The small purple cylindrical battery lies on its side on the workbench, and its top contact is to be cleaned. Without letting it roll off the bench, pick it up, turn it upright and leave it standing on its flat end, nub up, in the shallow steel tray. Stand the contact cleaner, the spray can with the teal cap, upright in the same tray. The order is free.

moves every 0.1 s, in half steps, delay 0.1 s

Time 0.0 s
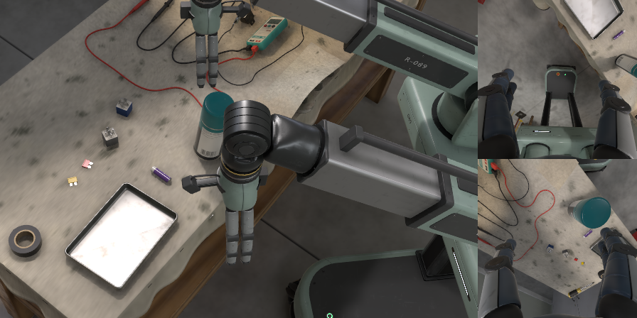C557 R506764482500600500515500401126t500425646i512574647m488574647e529711479 L520748383500600500486500599126t500575645i512426647m488426647e543697382

R500498500 L500498500
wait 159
R506500499496516501500t500502500i500498500m500498500
R510502498490532500500t500510500i500491500m500491500
R516502496484552500500t500508503i500494502m500494502
R520504496481564498500t500502500i500497500m500497500
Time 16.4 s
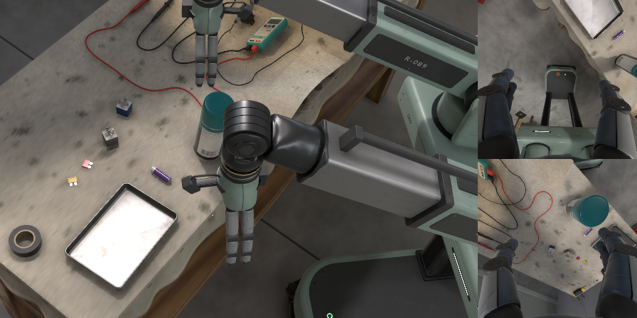C557 R507764482500600496501496400118t500432646i512567647m488567647e531711481 L520748383500600500486500599126t500575645i512426647m488426647e543697382

R521506495478572495500t500501499i500497499m500497499
R523508493475576491500t500500498i500498499m500498499
R521510493475578487500t500502499i500497499m500497499
R519514492474580485500t500503500i500498500m500498500
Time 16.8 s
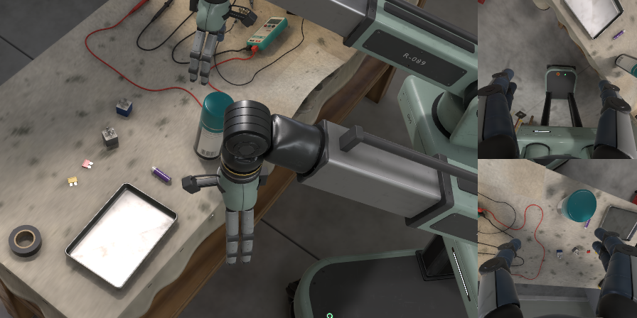C557 R511766481499598481454483413114t500433646i512564647m488564647e534713486 L520748383500600500486500599126t500575645i512426647m488426647e543697382

R517516492473580481500t500511503i500491502m500491502
R514518491473578479500t500502500i500499500m500499500
R510518492472576476500t500508501i500493501m500493501
R508518490473574473500t500497498i500503499m500503499
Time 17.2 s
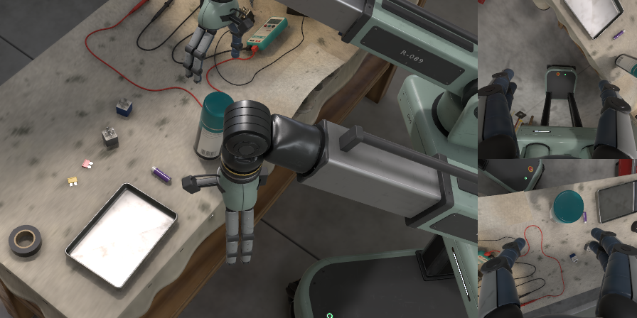C557 R513769479500595469423480439104t500439647i512560648m488560648e536718492 L520748383500600500486500599126t500575645i512426647m488426647e543697382

R504518491475568471500t500505500i500495500m500495500
R502516491477562472500t500496499i500504499m500504499
R500514492480552476500
R501512494485542479500
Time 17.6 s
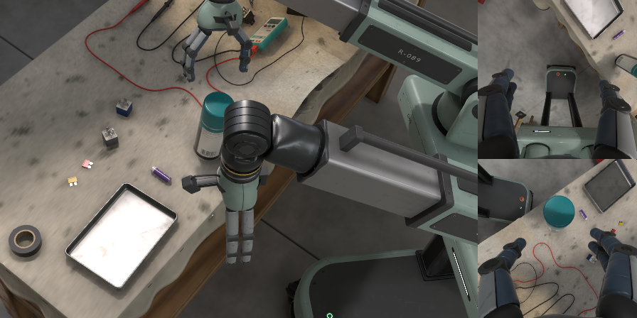C557 R513772477501590457404488473105t500439646i512560647m488560647e536722497 L520748383500600500486500599126t500575645i512426647m488426647e543697382

R501508496491526486500
hold
hold
hold
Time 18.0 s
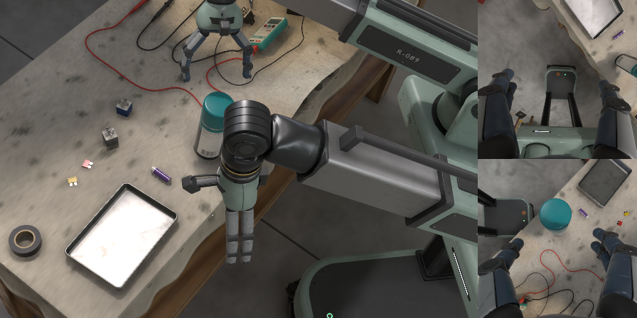C557 R513773477501588453401493485108t500437646i512562647m488562647e536724498 L520748383500600500486500599126t500575645i512426647m488426647e543697382

hold
hold
hold
R500496498
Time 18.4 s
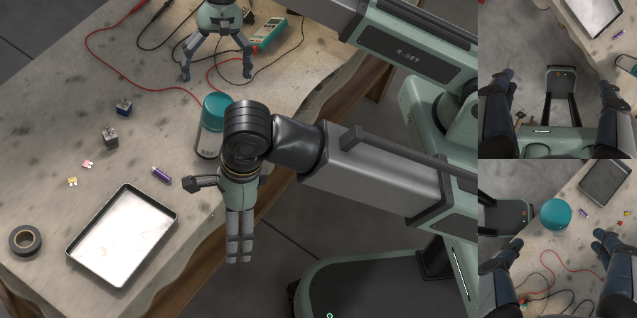C557 R513773477501588453401493485108t500437646i512562647m488562647e536724498 L520748383500600500486500599126t500575645i512426647m488426647e543697382

hold
hold
hold
R502498500
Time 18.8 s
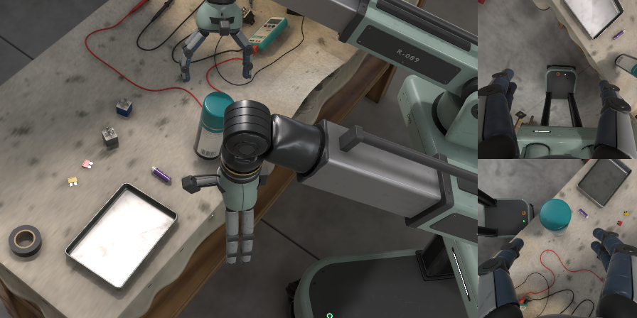C557 R513773477501588453401493485108t500437646i512562647m488562647e536724498 L520748383500600500486500599126t500575645i512426647m488426647e543697382

R502500500t500504500i500497500m500497500
R500516490498502500500t500506500i500496500m500496500
R500538480i500496500m500496500
R498564466498502498500i500495500m500495500
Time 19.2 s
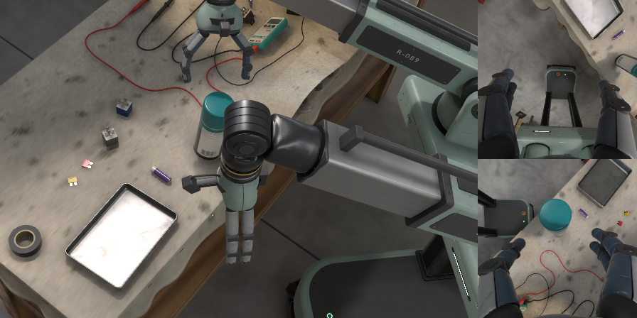C557 R513775476501588452401493486100t500442646i512559647m488559647e536726497 L520748383500600500486500599126t500575645i512426647m488426647e543697382

R500578455i500495500m500495500
R500584453i500495500m500495500
R500578455t500496500i500495500m500495500
R499566461i500495500m500495500
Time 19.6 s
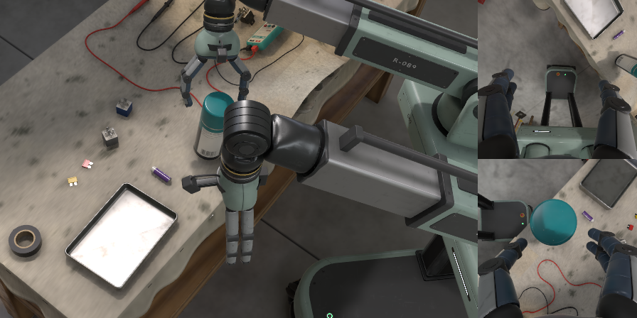C557 R513790468502588452401494486095t500441646i512553647m488553647e537737492 L520748383500600500486500599126t500575645i512426647m488426647e543697382

R501554469i500495500m500495500
R501536479i500495500m500495500
Ri500495500m500495500
R501506496i500495500m500495500
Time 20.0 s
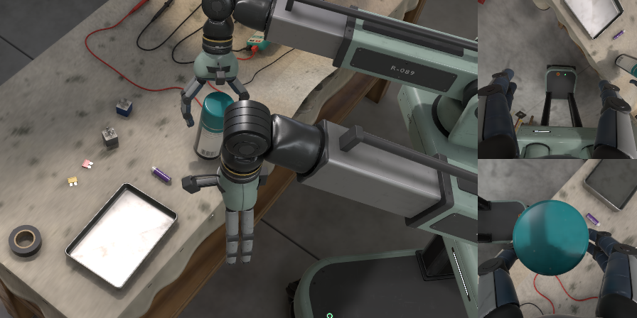C557 R513795464501588452401494486092t500439646i512548647m488548647e537743488 L520748383500600500486500599126t500575645i512426647m488426647e543697382

Ri500495500m500495500
Ri500495500m500495500
Ri500495500m500495500
Ri500495500m500495500
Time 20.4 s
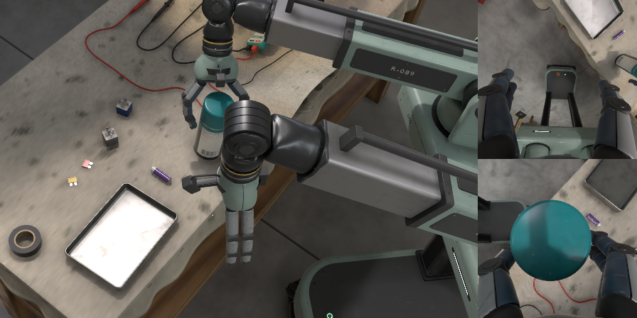C557 R513796464501588452401494486087t500439646i512542647m488542647e537744488 L520748383500600500486500599126t500575645i512426647m488426647e543697382

Ri500495500m500495500
Ri500495500m500495500
Ri500495500m500495500
Ri500495500m500495500
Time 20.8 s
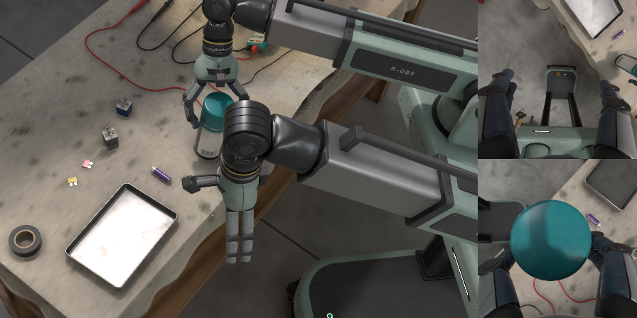C557 R513796464501588452401494486081t500439646i512537647m488537647e537744488 L520748383500600500486500599126t500575645i512426647m488426647e543697382

Ri500495500m500495500
Ri500495500m500495500
Ri500495500m500495500
Rt500513500i500497499m500497499
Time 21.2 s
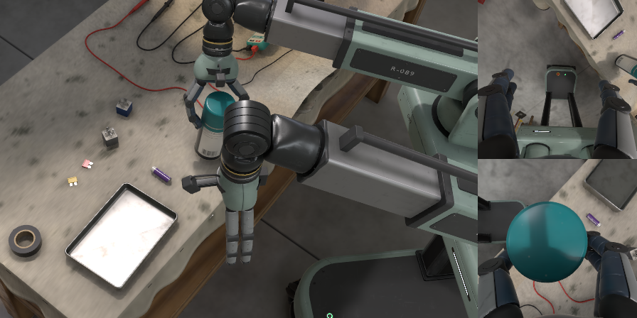C557 R513796464501588452401494486077t500439646i512532647m488532647e537743488 L520748383500600500486500599126t500575645i512426647m488426647e543697382

Rt500521500i500493499m500493499
Rt500528499i500488497m500487497
Rt500524498i500486497m500486497
Rt500521497i500483495m500482495
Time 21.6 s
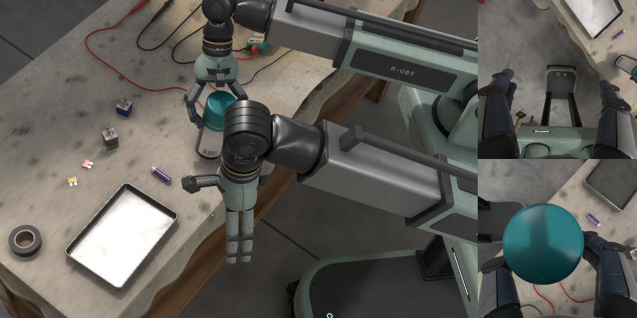C557 R513796464501588452401494486059t500454646i512529646m488530646e537744488 L520748383500600500486500599126t500575645i512426647m488426647e543697382

Rt500522496i500481495m500480495
hold
R500484500500502500500t500522497
R500462498500504500500
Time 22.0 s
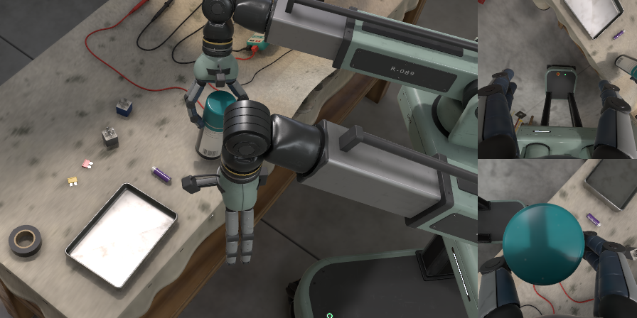C557 R513796464501588452401494486058t500453645i512528646m488529646e537743488 L520748383500600500486500599126t500575645i512426647m488426647e543697382

R489438486498514498500
R474424467498524498500
R451428445497536497500
R431448423497542497500
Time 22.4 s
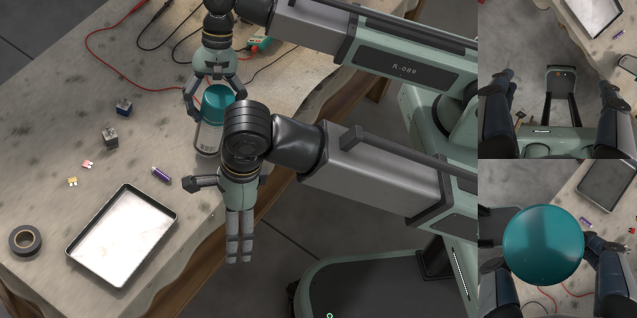C557 R510786460497587451400495497058t500453645i512528646m488529646e536735485 L520748383500600500486500599126t500575645i512426647m488426647e543697382

R418470408497546497500
R412484401497548497500
R409492397495550497500
R409494397495550497500
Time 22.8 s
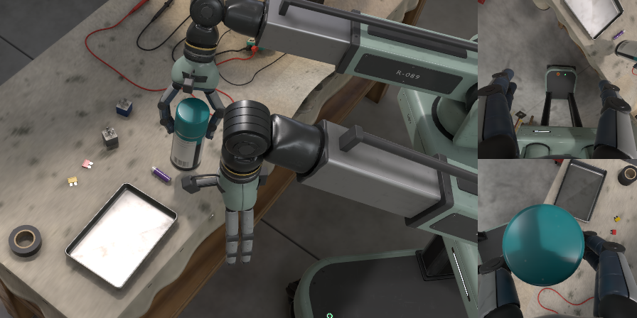C557 R496782445486587453403497524058t500453645i512528646m488529646e529733472 L520748383500600500486500599126t500575645i512426647m488426647e543697382

R409496397495550497500
R409496397498548498500
R407496398498548498500
R407496396498548498500
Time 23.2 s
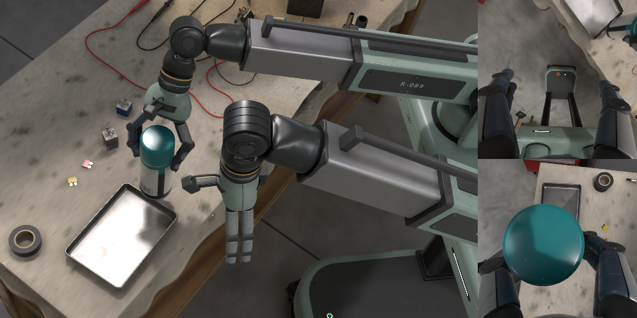C557 R481782428475587457413500549058t500453645i512528646m488529646e521732456 L520748383500600500486500599126t500575645i512426647m488426647e543697382

R409498397495548497500
R412500399496548499500
R418508408498544498500
R429518420498538498500 L502498500
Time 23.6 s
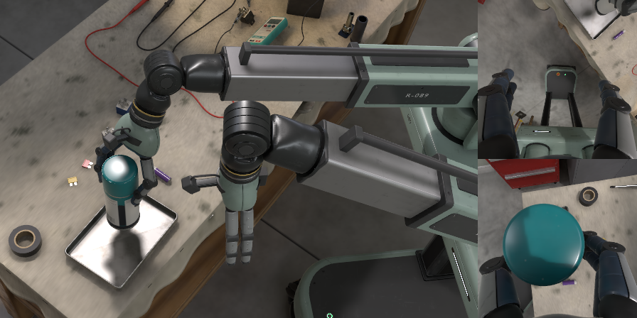C557 R465783409465587464431503572058t500453645i512528646m488529646e512733439 L520748383500600500486500599126t500575645i512426647m488426647e543697382

R446530440498526498500
R467540462
R483534481
R494522493500502502500
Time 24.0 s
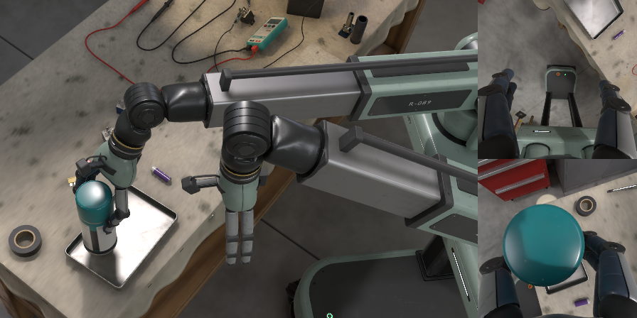C557 R459789403463587466438504578058t500453645i512528646m488529646e506738430 L520748383500600500486500599126t500575645i512426647m488426647e543697382

hold
hold
R502496500
hold
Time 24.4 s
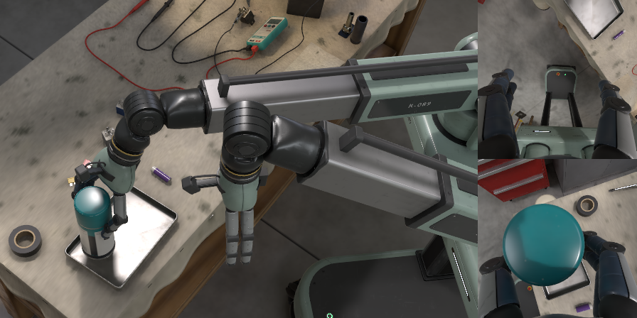C557 R459790403462586467438503578058t500453645i512528646m488529646e506739429 L520748383500600500486500599126t500575645i512426647m488426647e543697382

hold
hold
hold
R502494502
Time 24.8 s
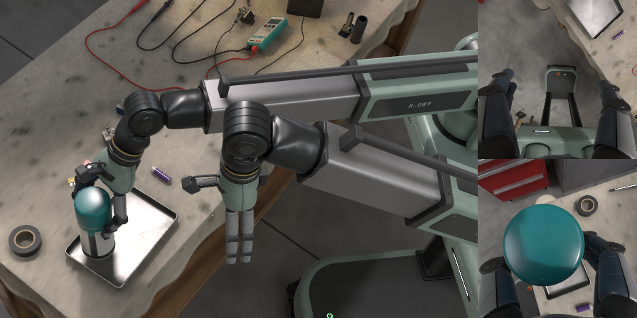C557 R459790403462586467438503578058t500453645i512528646m488529646e506739429 L520748383500600500486500599126t500575645i512426647m488426647e543697382

hold
hold
hold
hold
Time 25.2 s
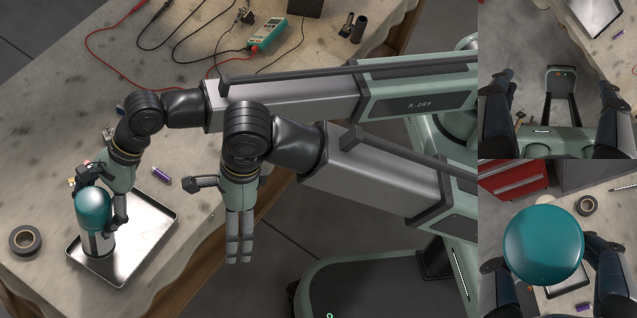C557 R459790403462586467438503578058t500453645i512528646m488529646e506739429 L520748383500600500486500599126t500575645i512426647m488426647e543697382

hold
hold
hold
hold
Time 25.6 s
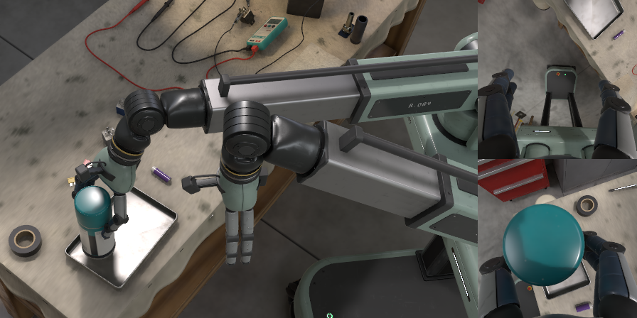C557 R459790403462586467438503578058t500453645i512528646m488529646e506739429 L520748383500600500486500599126t500575645i512426647m488426647e543697382

hold
hold
hold
hold
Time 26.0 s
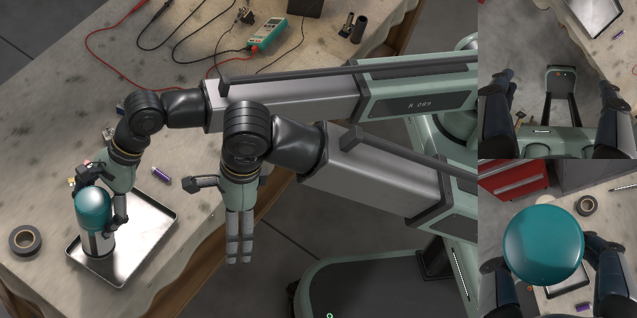C557 R459790403462586467438503578058t500453645i512528646m488529646e506739429 L520748383500600500486500599126t500575645i512426647m488426647e543697382

hold
hold
hold
hold
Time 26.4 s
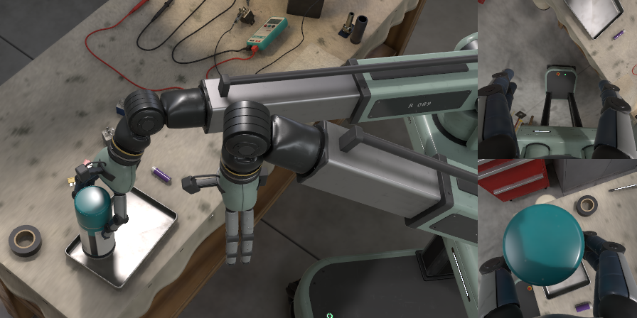C557 R459790403462586467438503578058t500453645i512528646m488529646e506739429 L520748383500600500486500599126t500575645i512426647m488426647e543697382

hold
hold
hold
hold
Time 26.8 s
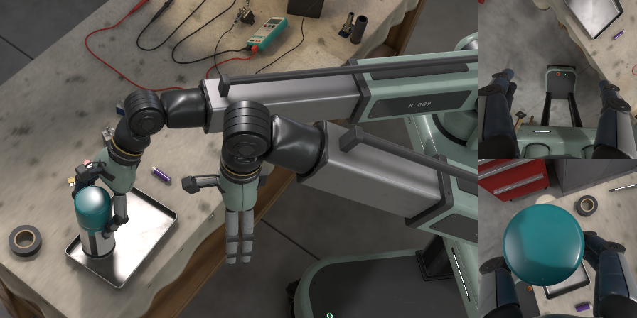C557 R459790403462586467438503578058t500453645i512528646m488529646e506739429 L520748383500600500486500599126t500575645i512426647m488426647e543697382

hold
hold
hold
hold
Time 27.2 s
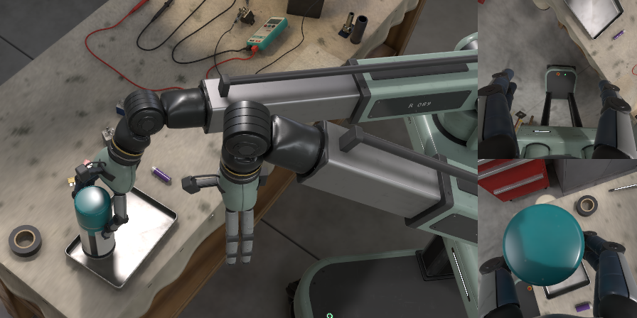C557 R459790403462586467438503578058t500453645i512528646m488529646e506739429 L520748383500600500486500599126t500575645i512426647m488426647e543697382

hold
hold
hold
hold
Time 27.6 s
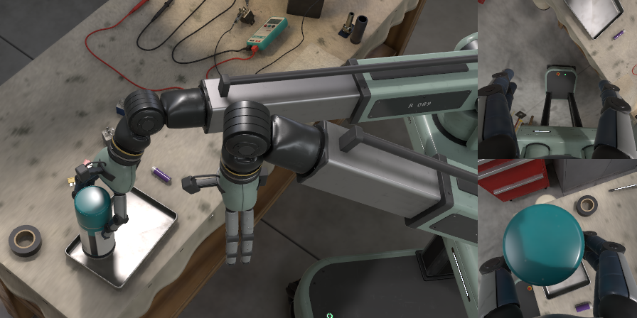C557 R459790403462586467438503578058t500453645i512528646m488529646e506739429 L520748383500600500486500599126t500575645i512426647m488426647e543697382

hold
hold
hold
R502500502
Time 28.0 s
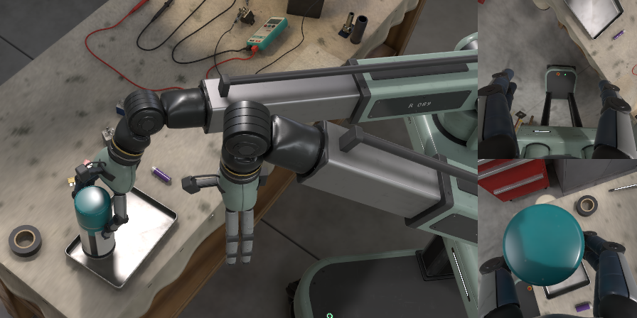C557 R459790403462586467438503578058t500453645i512528646m488529646e506739429 L520748383500600500486500599126t500575645i512426647m488426647e543697382

R502504502
R502508502500500498500
R500508500
R500510500
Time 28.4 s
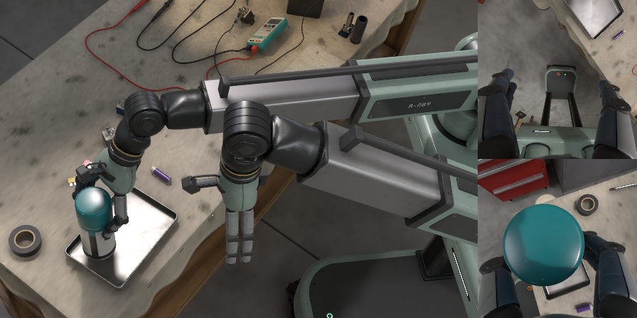C557 R459791403463587467438504578058t500453645i512528646m488529646e506740429 L520748383500600500486500599126t500575645i512426647m488426647e543697382

R500510500
R502510502
R502510502
R502508500
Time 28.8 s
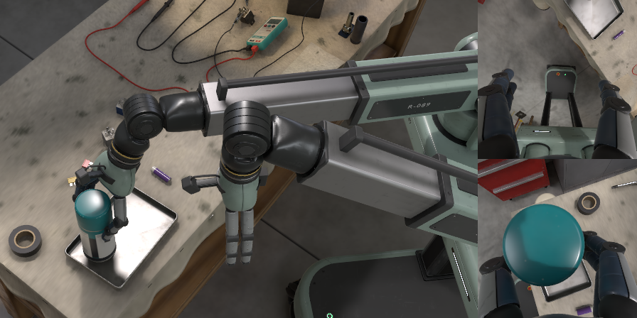C557 R459793403463587467438504578058t500453645i512528646m488529646e506742430 L520748383500600500486500599126t500575645i512426647m488426647e543697382

R502508500
R502508500
R502506500
R500506500
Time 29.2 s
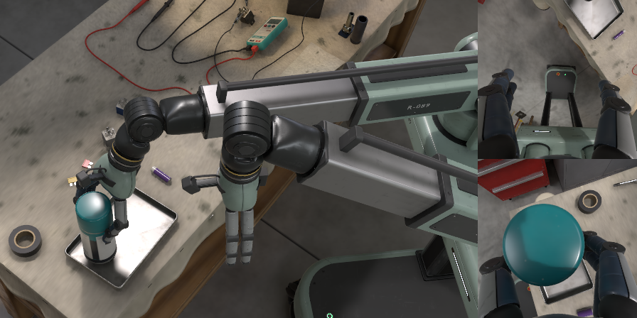C557 R459795403463587467438504578058t500453645i512528646m488529646e506743429 L520748383500600500486500599126t500575645i512426647m488426647e543697382

R500504500
R502506502
R502496502
hold
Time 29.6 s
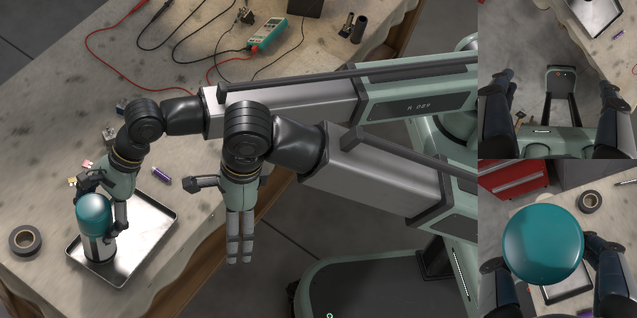C557 R459796403463587466438504578058t500453645i512528646m488529646e506744429 L520748383500600500486500599126t500575645i512426647m488426647e543697382

hold
hold
hold
hold
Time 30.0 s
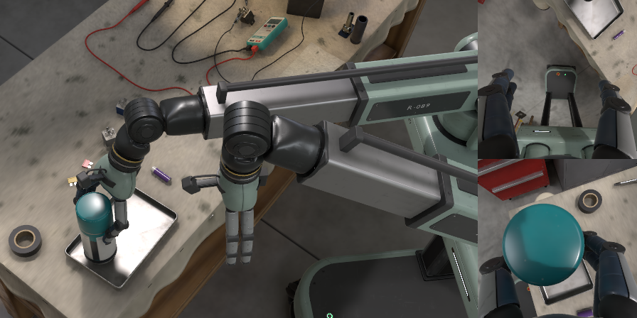C557 R459796403463587467438504578058t500453645i512528646m488529646e506744429 L520748383500600500486500599126t500575645i512426647m488426647e543698382

R500498500t500522498i500483496m500482496
Rt500510502i500492500m500491500
Rt500498504i500510504m500507503
Rt500481503i500529504m500533504
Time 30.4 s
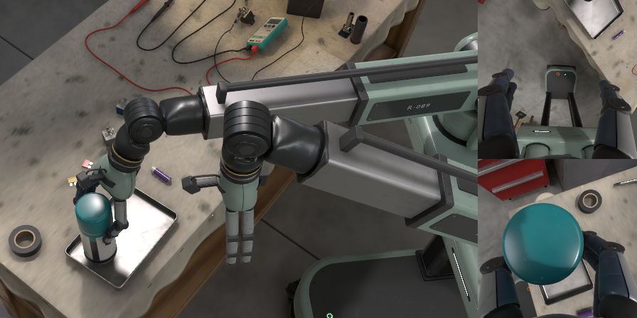C557 R459795403463587467438504578061t500452647i512529648m488530648e506744429 L520748383500600500486500599126t500575645i512426647m488426647e543697382

Rt500475499i500538502m500541500
Ri500536497m500533498
Ri500522495m500519495
Rt500494498i500511496m500509497
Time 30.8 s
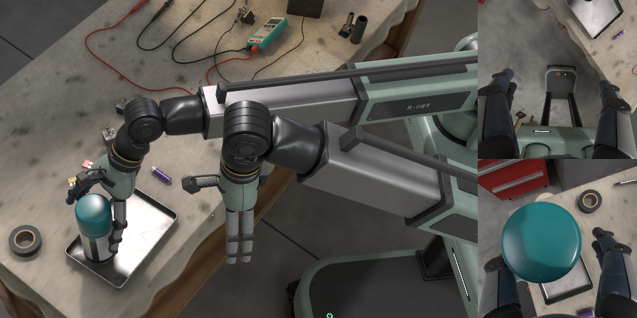C557 R459796403463587466438504578124t500428647i512569648m488569648e506744429 L520748383500600500486500599126t500575645i512426647m488426647e543697382

Rt500497499
Rt500497499
R507484505t500511500i500488500m500488500
R518462514t500512500m500488500
